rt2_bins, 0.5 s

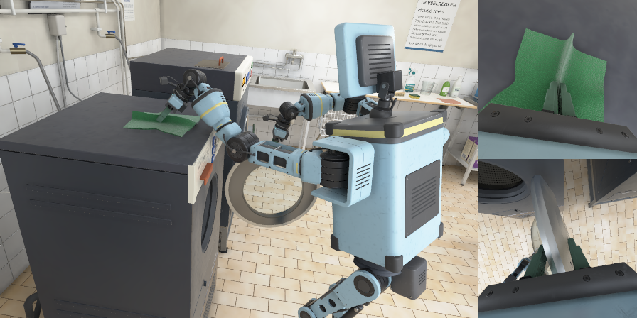R 544 6 1022, 16 22 -96, 75 -66 -2, 40. L 664 518 1218, 39 50 -78, 80 -60 2, 5. Camera -442 1031 1641, 69 -58 -44, -61 -79 8

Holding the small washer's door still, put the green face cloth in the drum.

0 128 128 128 128 128 128 255 127 127 151 130 126 128 255
